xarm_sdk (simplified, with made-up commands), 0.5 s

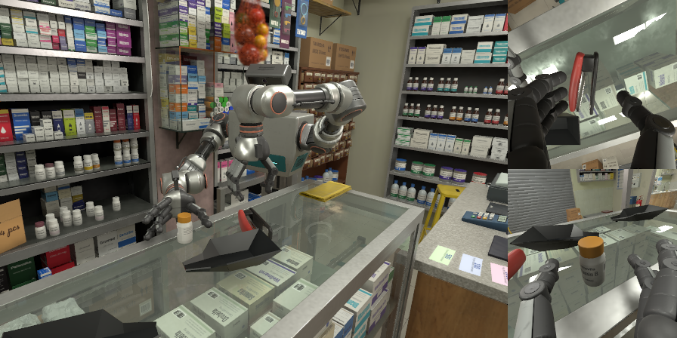R 806 195 1117, 61 78 -12, 79 -61 0, 98, tips 0 -58 150, 23 87 140, 0 58 151, -23 87 141. L 648 295 1185, -6 4 -100, -80 59 7, 68, tips 0 44 145, 23 -43 147, 0 -42 147, -23 -42 147. Base. Camera 1328 718 1465, -82 -51 -27, -54 84 3
right.set_servo_cartesian([806.5, 195.2, 1116.6, 179.5, -82.9, 52.7])
right.set_gripper_position(663)
right.move_thumb(0.0, -58.1, 150.5)
right.move_index(23.0, 87.1, 140.4)
right.move_middle(0.0, 58.0, 150.9)
right.move_ring(-23.0, 86.8, 140.7)
left.set_servo_cartesian([647.6, 294.9, 1185.1, 176.1, -0.2, -126.3])
left.set_gripper_position(459)
left.move_thumb(0.0, 43.5, 145.2)
left.move_index(23.0, -42.7, 146.9)
left.move_middle(0.0, -42.3, 146.8)
left.move_ring(-23.0, -42.4, 146.7)
base.move(0.0, 0.0, 0.0)

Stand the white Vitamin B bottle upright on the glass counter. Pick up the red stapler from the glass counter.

right.set_servo_cartesian([802.1, 189.4, 1118.7, 179.1, -83.0, 53.1])
right.set_gripper_position(840)
right.move_thumb(0.0, -70.5, 145.0)
right.move_index(23.0, 103.1, 128.7)
right.move_middle(0.0, 68.3, 146.2)
right.move_ring(-23.0, 103.0, 128.9)
left.set_servo_cartesian([647.5, 294.5, 1183.1, 175.4, -0.1, -126.3])
left.set_gripper_position(462)
left.move_thumb(0.0, 43.9, 145.2)
left.move_index(23.0, -43.1, 146.9)
base.move(-0.1, 0.0, 0.0)
